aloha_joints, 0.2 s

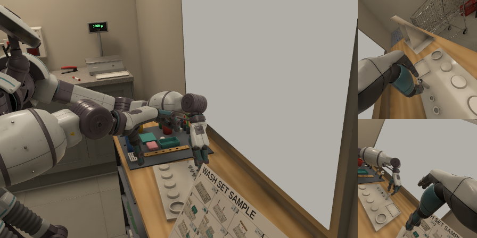R joints 117 102 -83 132 99 -30 -4, 568 -373 349, 39 25 -88, 75 46 47, 119, tips 21 -14 152, 30 130 154, 6 130 155. L joints 86 17 -57 83 79 -75 -37, 752 -118 106, 0 -3 -100, -2 100 -3, 16, tips 22 -32 153, 23 -84 155, 9 -54 92. Torso joints 436. Base. Camera 488 -1261 762, 16 92 -36, 98 -19 -5
[1.500, 0.298, -0.988, 1.447, 1.371, -1.305, -0.638, 0.14, 0.022, -0.032, 0.153, 0.023, -0.084, 0.155, 0.009, -0.054, 0.092, 2.038, 1.786, -1.450, 2.299, 1.725, -0.523, -0.076, 1.00, 0.021, -0.014, 0.152, 0.030, 0.130, 0.154, 0.006, 0.130, 0.155, 0.436, 0.000, 0.000, 0.000]

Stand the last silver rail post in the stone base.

[1.524, 0.302, -0.973, 1.462, 1.383, -1.332, -0.614, 0.14, 0.022, -0.032, 0.153, 0.023, -0.084, 0.154, 0.009, -0.054, 0.092, 2.038, 1.786, -1.450, 2.300, 1.724, -0.523, -0.075, 1.00, 0.021, -0.014, 0.152, 0.030, 0.130, 0.154, 0.006, 0.130, 0.155, 0.436, 0.000, 0.000, 0.000]
